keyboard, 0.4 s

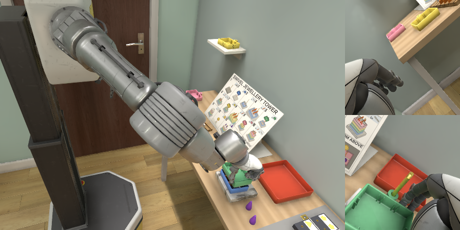R 296 655 541, -2 100 3, 97 1 25, 69, tips 12 9 134, 26 94 136, 7 94 135, -11 47 60. L -266 717 1184, 11 99 9, -95 13 -28, 104, tips 9 10 133, 25 -112 135, 7 -113 135, -11 -113 131. Base. Camera 1550, 4 58 81, 100 -6 0

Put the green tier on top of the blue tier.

R> f14 x15 thumb 0 -1 0
